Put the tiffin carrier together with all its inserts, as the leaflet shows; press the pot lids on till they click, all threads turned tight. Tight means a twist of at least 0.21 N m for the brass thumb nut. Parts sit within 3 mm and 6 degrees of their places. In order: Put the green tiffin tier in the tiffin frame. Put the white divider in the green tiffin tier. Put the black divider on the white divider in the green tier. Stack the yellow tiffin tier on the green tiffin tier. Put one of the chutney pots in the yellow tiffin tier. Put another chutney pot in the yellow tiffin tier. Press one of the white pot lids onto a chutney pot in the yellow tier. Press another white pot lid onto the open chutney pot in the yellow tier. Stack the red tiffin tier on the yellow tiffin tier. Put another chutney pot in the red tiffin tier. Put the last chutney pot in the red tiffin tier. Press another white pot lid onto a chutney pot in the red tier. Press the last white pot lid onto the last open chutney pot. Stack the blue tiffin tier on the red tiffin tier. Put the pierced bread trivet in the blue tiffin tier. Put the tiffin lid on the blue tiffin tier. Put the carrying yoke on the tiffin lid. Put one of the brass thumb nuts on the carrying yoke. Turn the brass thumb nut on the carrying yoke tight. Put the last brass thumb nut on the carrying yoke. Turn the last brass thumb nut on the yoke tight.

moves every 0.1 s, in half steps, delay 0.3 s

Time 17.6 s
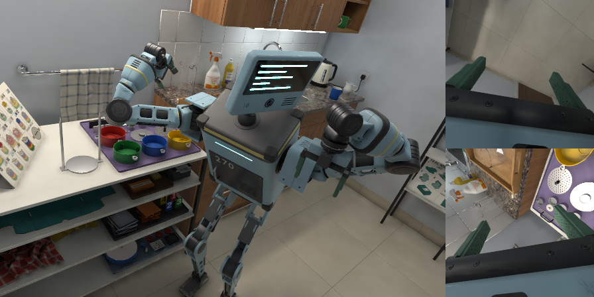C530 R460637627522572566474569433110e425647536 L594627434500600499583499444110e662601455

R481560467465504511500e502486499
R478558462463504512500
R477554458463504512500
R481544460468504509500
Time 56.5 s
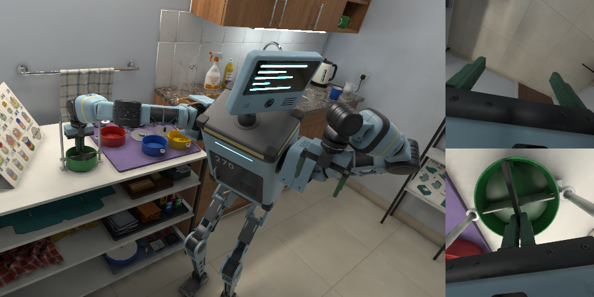C530 R380714557501600500422500437005e439635514 L594627434500600499583499444110e661601455

R498500501
R498500501
R502502499
R502502499
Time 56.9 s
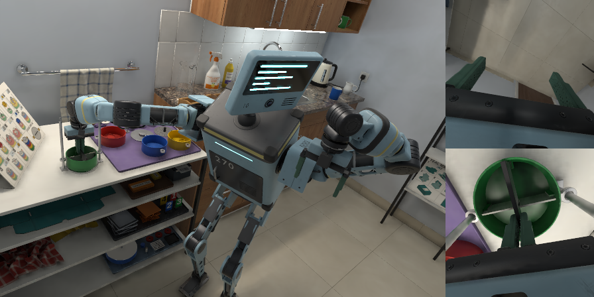C530 R380715556501600500422500437005e439635514 L594627434500600499583499444110e661601455

R498502501
hold
R500502500
R502504499
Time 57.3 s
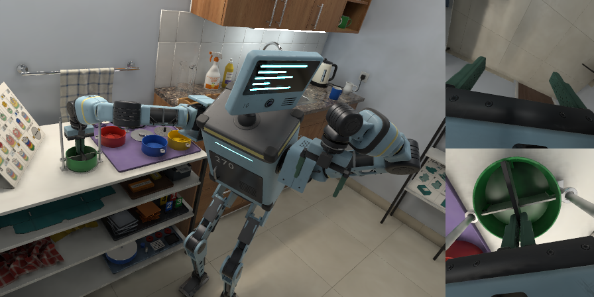C530 R380715556501600500422500437005e439635514 L594627434500600499583499444110e661601455

R502508499
R500510500
R500510500
R500510500
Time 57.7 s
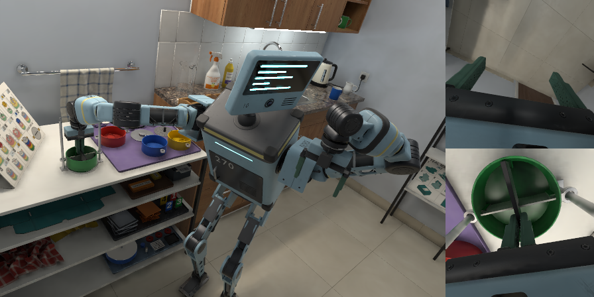C530 R380716557501600500422500437005e439636514 L594627434500600499583499444110e661601455

R500510500
R500508500
R500508500e498496504
R500506500
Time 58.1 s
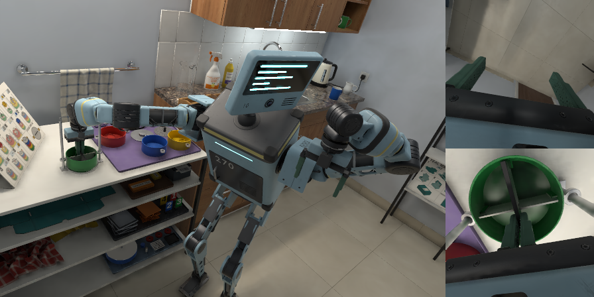C530 R380718557501600500422500437005e438637514 L594627434500600499583499444110e661601455

hold
hold
R500500500500500500510
hold
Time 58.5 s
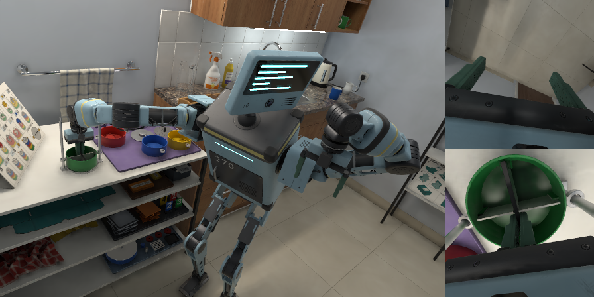C530 R380720556501600500422500437005e438637515 L594627434500600499583499444110e661601455

hold
hold
hold
hold
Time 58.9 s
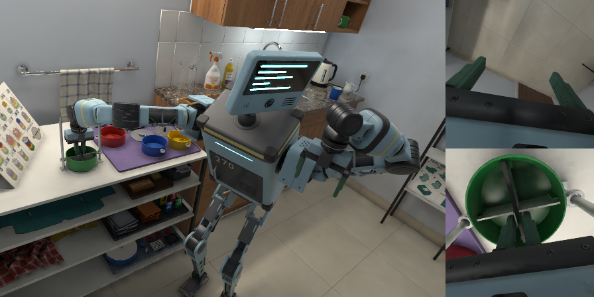C530 R380720557501600500422500437015e438637515 L594627434500600499583499444110e661601455

R500470500
R500436500
R500410500
R500394500e519444500
R500388500e519440505
R500390500e515446510
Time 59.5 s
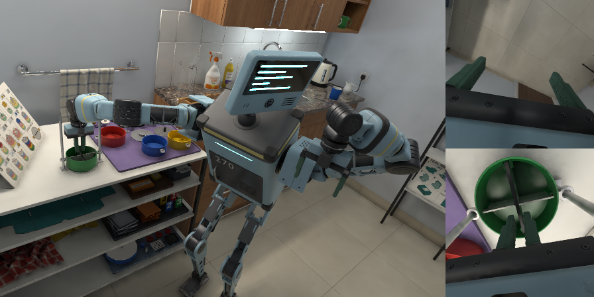C530 R380708556501600500422500437015e440631514 L594627434501600499583499444110e661601455

R501390502e516448511
R506392506e517450513
R521398516500502500500e521450511
R539408530500504500500e526452508
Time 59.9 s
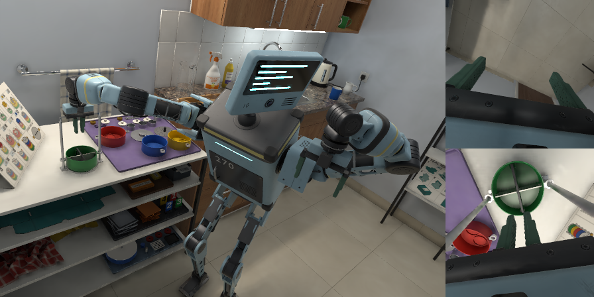C530 R380683557500600500422500437015e444619516 L594627434501600499583499444110e661601455

R561436548500508500500e530456503
R578466561500510500500e530466499
R584488567500510500500e527472498
R587502569502508499500e513492495
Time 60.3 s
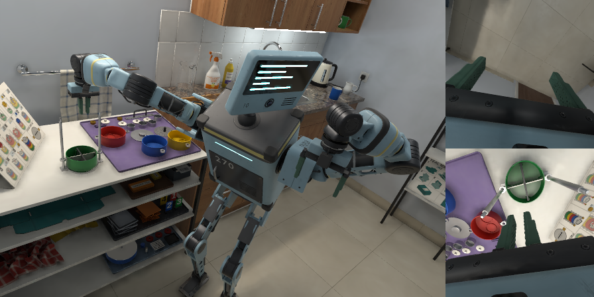C530 R386665561500600499421500439015e448610517 L594627434501600499583499444110e661601455

R587510569502510499500e502506492
R585518568502510499500
R584526567502510499500
R584536567501510497506
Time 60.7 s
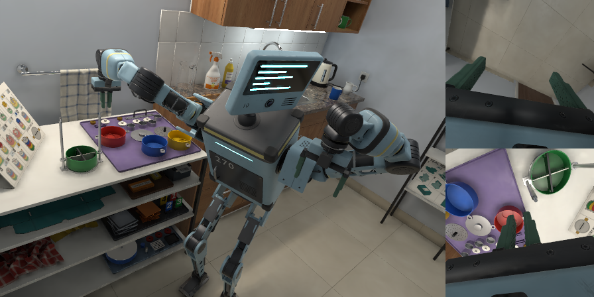C530 R408663577499600499416499446015e454605516 L594627434501600499583499444110e661601455

R581544566499510498500e468514521
R577548564500510500500e461518525
R574554563502510499500e462506539
R573556564502510499500e459502552
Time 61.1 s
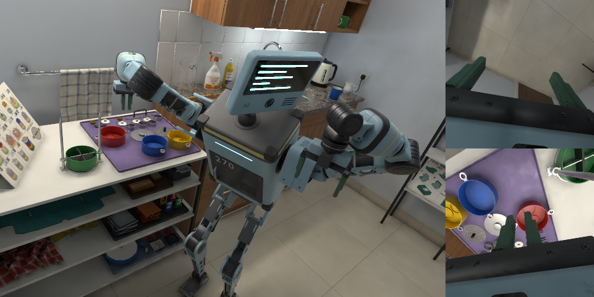C530 R424669590500600499413499452021e452604518 L594627434500600499583499444110e662601455

R569558569502512499500e441526565
R562556573502512499500e440526580
R559556577502510499500e439532594
R559554577500508500500e442538602
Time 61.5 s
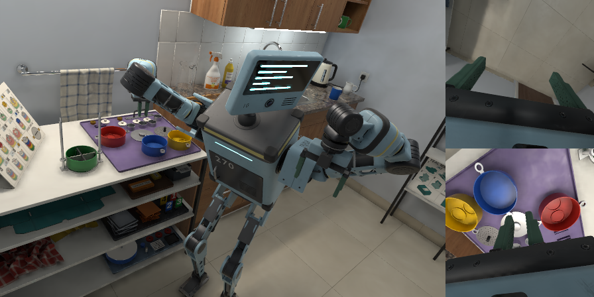C530 R440681603499600499409499459021e444606527 L594627434500600499583499444110e662601455

R567552570500510500500e448548605
R574552558502510499500e460550601
R579550535502508499500e475538587
R574548512500506500500e487522573
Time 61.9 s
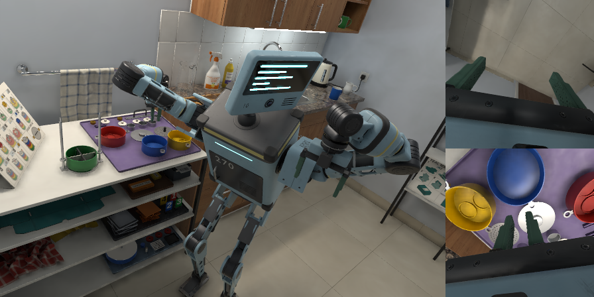C530 R454693619499600499406499466021e431613548 L594627434500600499583499444110e662601455

R547546500e492520549
R516542500502502499500e493522523
R500528500e495518508
hold
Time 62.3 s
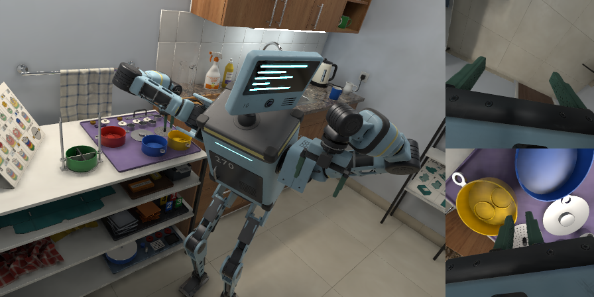C530 R470704625500600499404499471021e425621568 L594627434500600499583499444110e661601455

hold
hold
R500520500
R497540499
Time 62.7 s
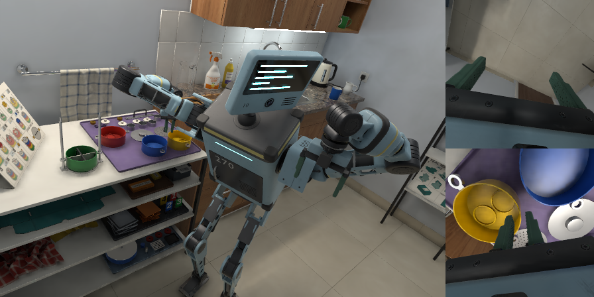C530 R470708625500600500404500472021e424625571 L594627434501600499583499444110e662601455

R497546499
R499540498
R502532499
R500524500e496518509
